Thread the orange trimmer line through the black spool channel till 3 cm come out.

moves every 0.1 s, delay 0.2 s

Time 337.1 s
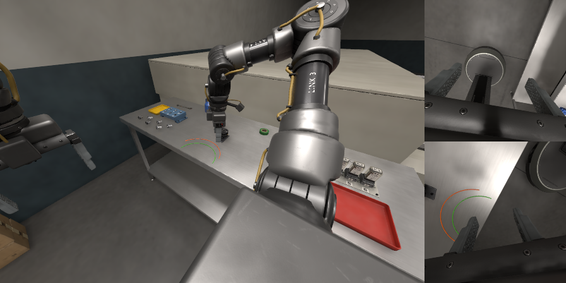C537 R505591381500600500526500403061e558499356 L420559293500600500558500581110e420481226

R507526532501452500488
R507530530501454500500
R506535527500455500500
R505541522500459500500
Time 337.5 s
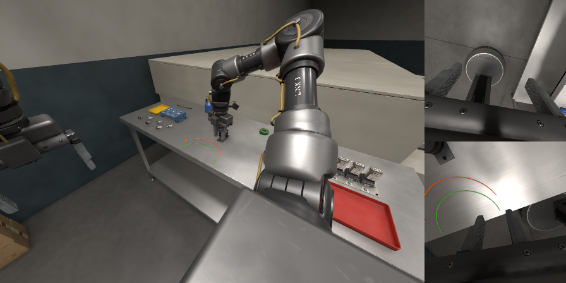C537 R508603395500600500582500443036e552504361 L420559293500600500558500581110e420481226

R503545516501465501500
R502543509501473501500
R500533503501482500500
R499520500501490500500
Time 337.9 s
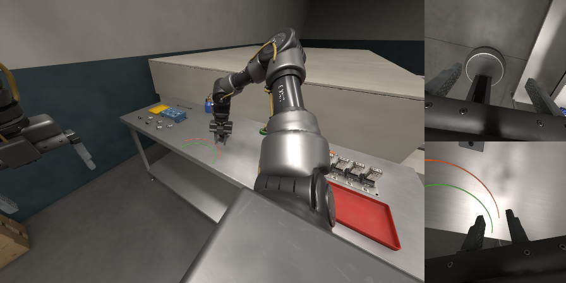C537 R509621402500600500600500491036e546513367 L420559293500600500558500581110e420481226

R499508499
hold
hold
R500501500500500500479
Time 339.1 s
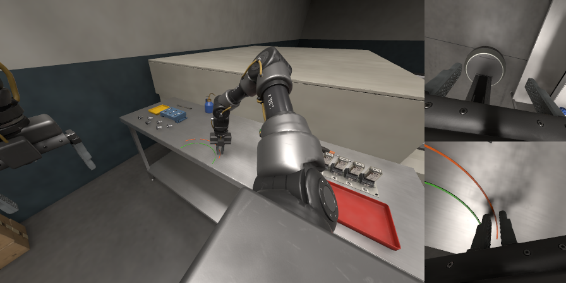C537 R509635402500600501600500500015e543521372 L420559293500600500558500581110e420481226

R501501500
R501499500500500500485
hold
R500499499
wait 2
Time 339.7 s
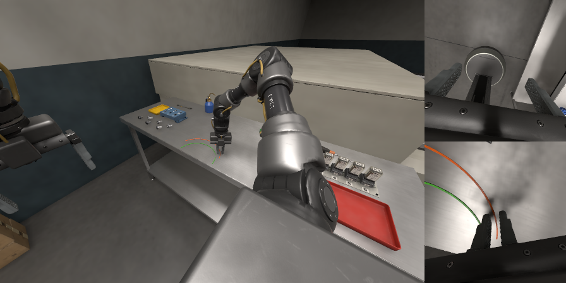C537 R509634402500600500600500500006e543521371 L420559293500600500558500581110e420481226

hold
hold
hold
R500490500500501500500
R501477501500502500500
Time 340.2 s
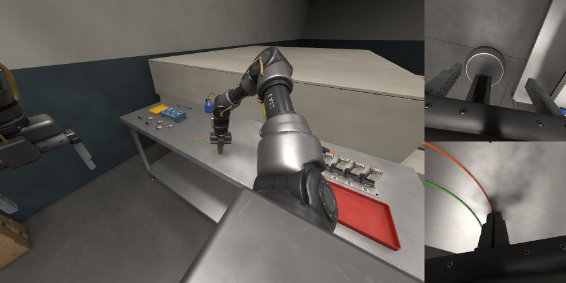C537 R509634402500600500600500500001e543520371 L420559293500600500558500581110e420481226

R502463502500503500500
R504453502500504500500
R505447503500505500500
R505444503499506500500
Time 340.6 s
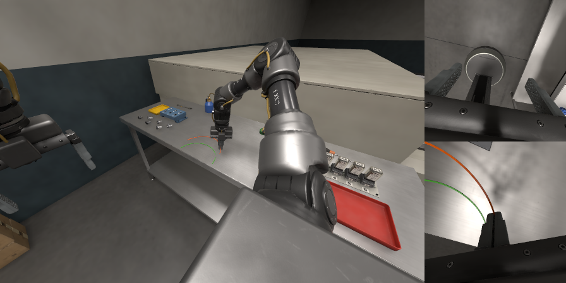C537 R510620403500600501600500496001e547512367 L420559293500600500558500581110e420481226

R505442504499506500500
R505442504500506499500
R507442505500508499500
R509443506500511500500
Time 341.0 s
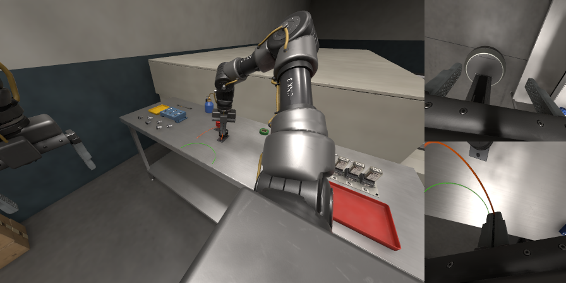C537 R512596405500600500599500487001e551500359 L420559293500600500558500581110e420481226

R514446510500518500500
R520452515499525499500
R525465519499530499500
R526479520500531500500
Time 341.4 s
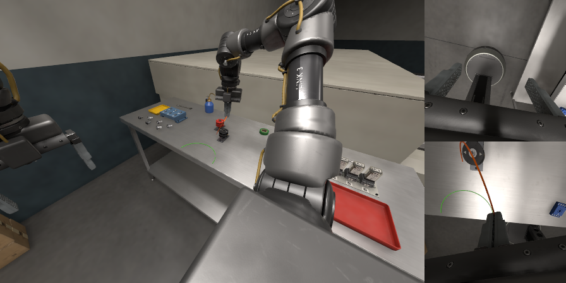C537 R518573409500600500592500462001e549491352 L420559293500600500558500581110e420481226

R521490517500526500500
R515497511500518499500
R508499505500510499500
hold
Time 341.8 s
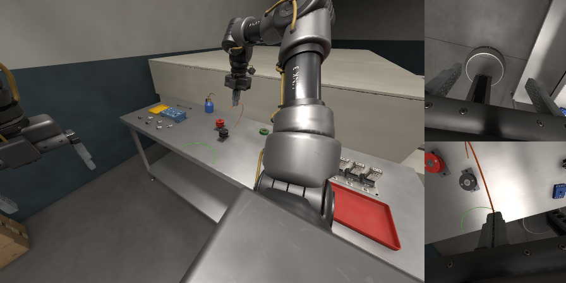C537 R527567416500600500572500431001e547492353 L420559293500600500558500581110e420481226

hold
hold
hold
hold
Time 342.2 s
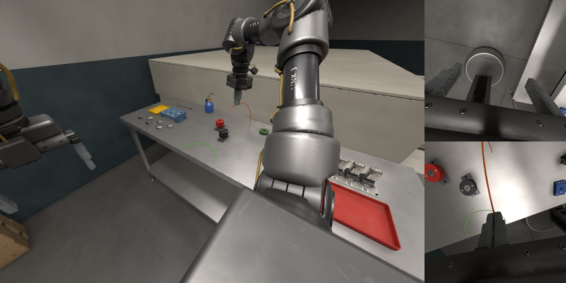C537 R528567416500600500570500428001e548492353 L420559293500600500558500581110e420481226

hold
hold
R501500501500501500500
R505501504500508500500
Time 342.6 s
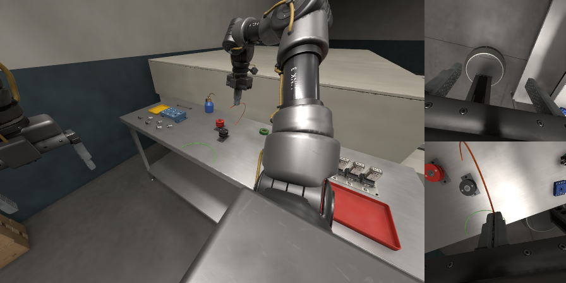C537 R528567416500600500570500428001e547492353 L420559293500600500558500581110e420481226

R511504509500516500500
R517511514500525500500
R520520517500533500500
R516534515500535500500
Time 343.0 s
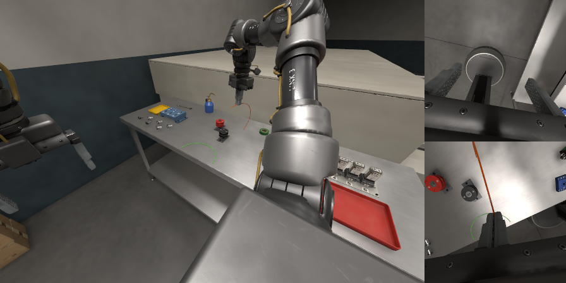C537 R532569420500600500552500415001e548495356 L420559293500600500558500581110e421481226

R511546512500533500500
R504554508500529500500
R499555505501524500500
R497555503501521500500
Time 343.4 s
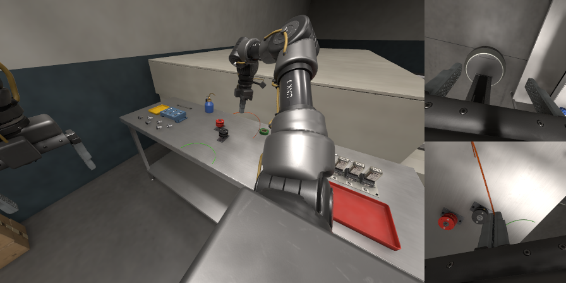C537 R537587425500600499506499400001e553509364 L420559293500600500558500581110e420481226

R496556502500521500500
R495554503500519500500
R496551503501517500500
R496539503501513500500
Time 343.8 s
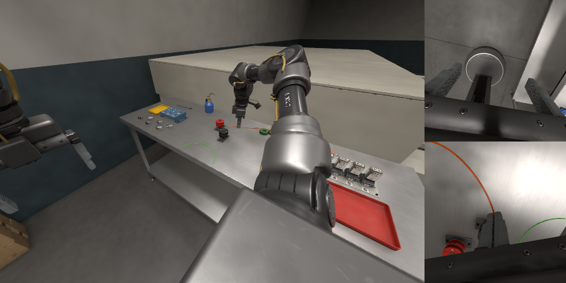C537 R535611426500600499476500403001e556523370 L420559293500600500558500581110e420481226

R497527501500509501500
R498513500500505501500
hold
hold
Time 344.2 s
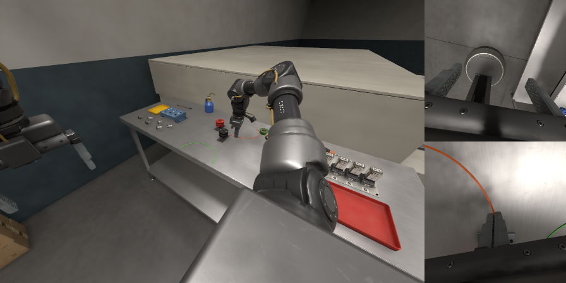C537 R534624427500600500462500408001e556531372 L420559293500600500558500581110e420481226

R500499500
hold
R498500502
R495500504
R494500505
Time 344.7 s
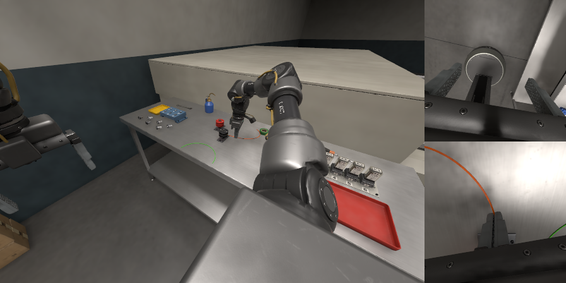C537 R534624427500600500462500408001e555531373 L420559293500600500558500581110e420481226

R494500504
R494499504
R494499504
R492499505501501500500
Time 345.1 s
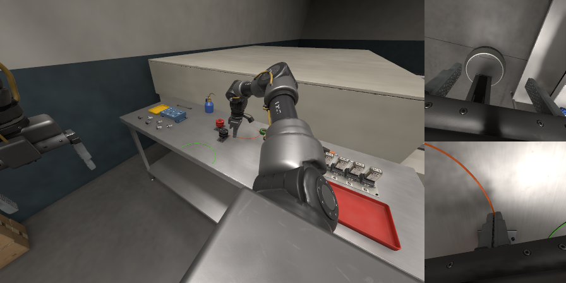C537 R532624429500600500462500408001e551531374 L420559293500600500558500581110e420481226

R490500506
R489499507500502500500
R489499506500502500500
R493500504
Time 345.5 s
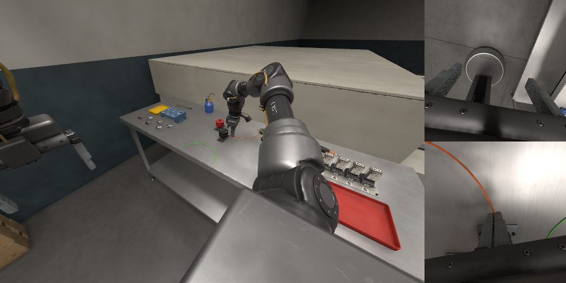C537 R528624432500600500461500408001e546531375 L420559293500600500558500581110e420481226

R497500501500501500500
hold
hold
R501499500500500500515
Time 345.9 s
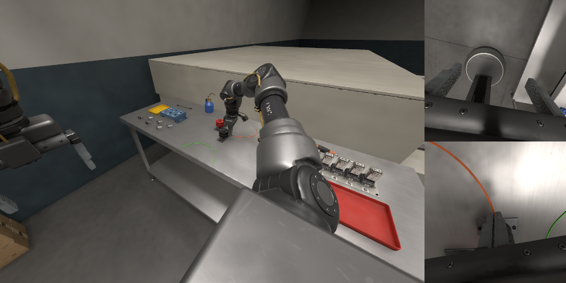C537 R526624433500600500459500409001e543532375 L420559293500600500558500581110e420481226

hold
R500500500
hold
R501501499500499500508
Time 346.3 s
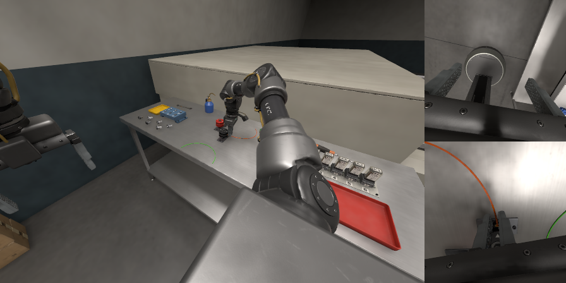C537 R526624433500600500458500409016e544532375 L420559293500600500558500581110e420481226

R507505496500493500500
R514509493500488500500
R520510493500483500500
R523507494500481500500
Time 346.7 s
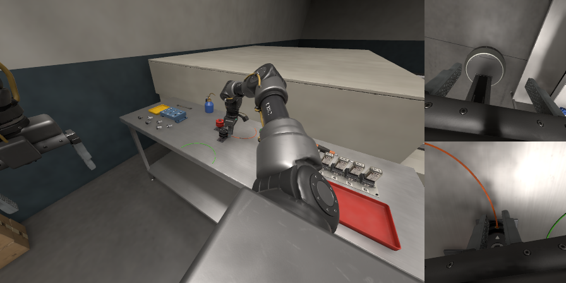C537 R528626432500600500465500406024e547532375 L420559293500600500558500581110e421481226

R523505495500480500500
R523504496500480500500
R521503498500481500500
R518502500500485500476
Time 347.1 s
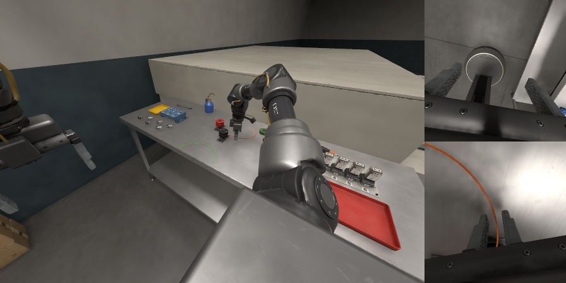C537 R537629430500600500492500400024e554532373 L420559293500600500558500581110e420481226

R510501501500491500500
hold
hold
hold
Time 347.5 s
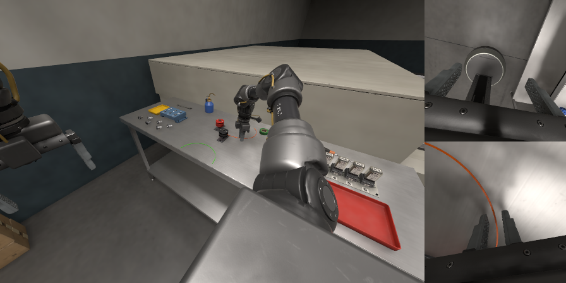C537 R543630430500600500511500401010e556532373 L420559293500600500558500581110e420481226

hold
hold
hold
R495498499500505500500
R489497499500509500500
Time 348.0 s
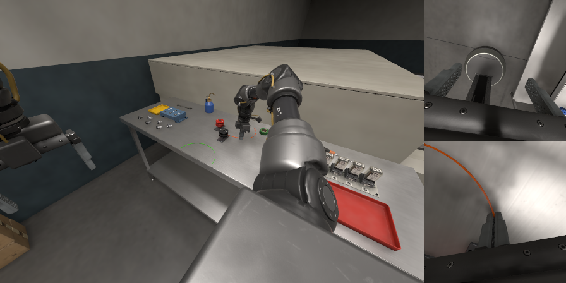C537 R543630430500600500510500401001e556532373 L420559293500600500558500581110e420481226

R486497499500511500500
R486497499500512500500
R487497500500512500500
R487497501500511500500
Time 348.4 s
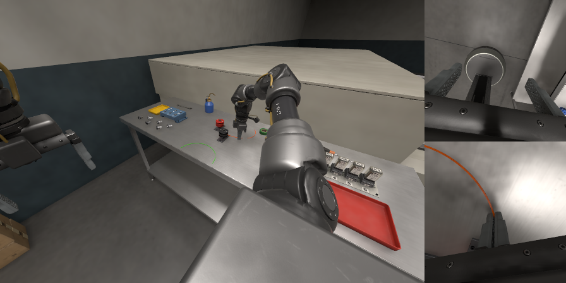C537 R538629430500600500495500400001e554532373 L420559293500600500558500581110e420481226

R487497502500511500500
R486497503500511500500
R486497503500512500500
R486498503500512500500
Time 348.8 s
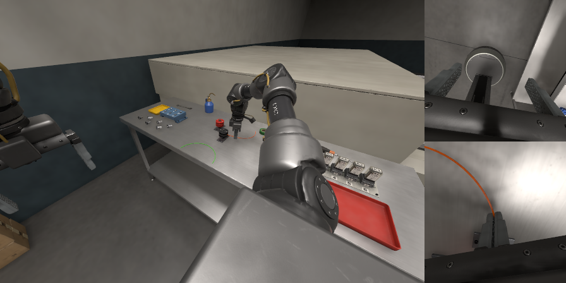C537 R533627431500600500478500402001e550532374 L420559293500600500558500581110e420481226

R488498503500511500500
R489498503500509500500
R493498502500506501500
hold
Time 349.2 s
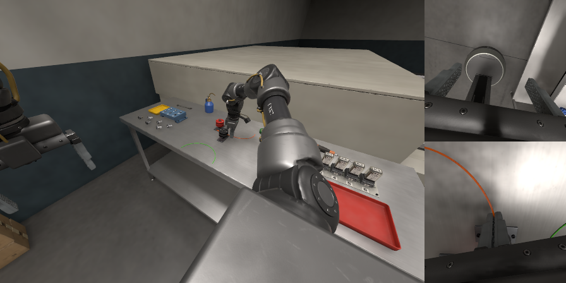C537 R527627432500600500463500407001e545533375 L420559293500600500558500581110e420481226

hold
R499499500501500500517
hold
R499499499500500500500
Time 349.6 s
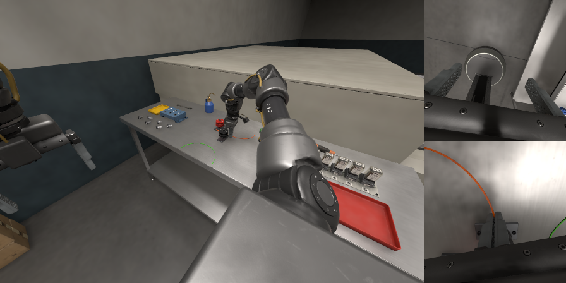C537 R527627432500600500461500408001e545533375 L420559293500600500558500581110e420481226

hold
R501498499500500500532
R503488498
R505476497
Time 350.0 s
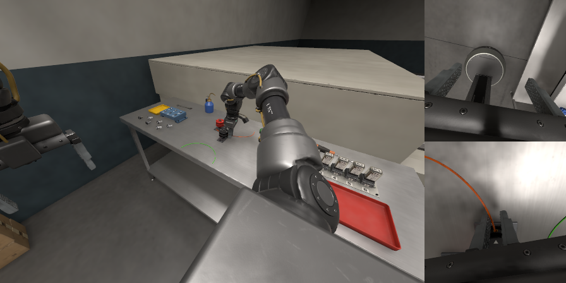C537 R527626432500600500461500408032e545533375 L420559293500600500558500581110e420481226

R506463496
R506455495
R504459496
R503470497
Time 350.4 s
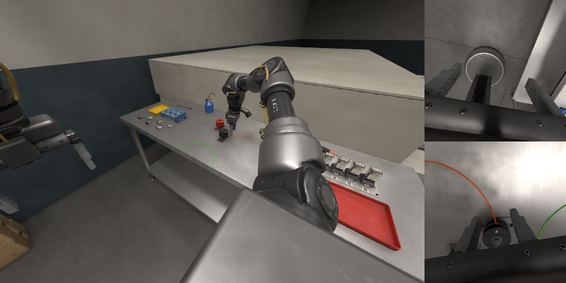C537 R529612431499600501461500408050e549525372 L420559293500600500558500581110e420481226

R502485499
R500495500
hold
hold
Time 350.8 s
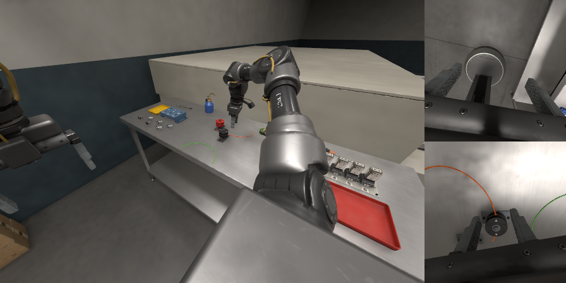C537 R530604430500600500460500408050e549520371 L420559293500600500558500581110e420481226

hold
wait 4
R500499499
hold
hold
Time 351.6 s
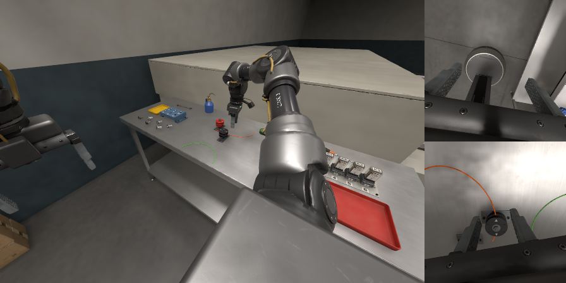C537 R530604430500600500461500408050e549520370 L420559293500600500558500581110e420481226

hold
hold
hold
hold
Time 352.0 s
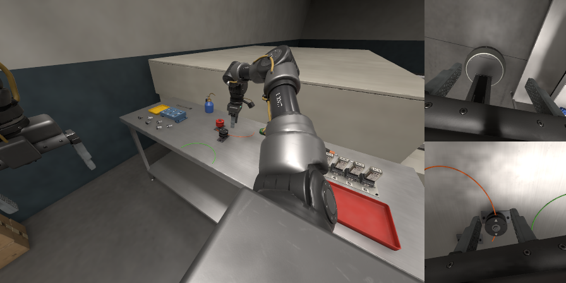C537 R530604430500600500461500408050e549520370 L420559293500600500558500581110e420481226

hold
hold
hold
hold
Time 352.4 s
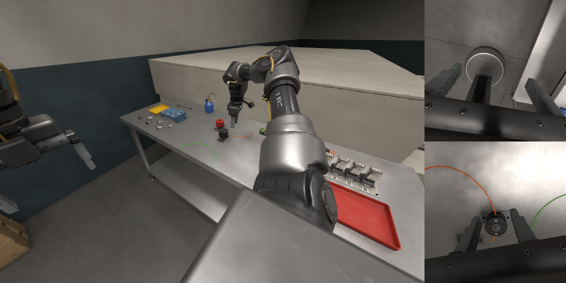C537 R530604430500600500461500408050e549520370 L420559293500600500558500581110e420481226

done
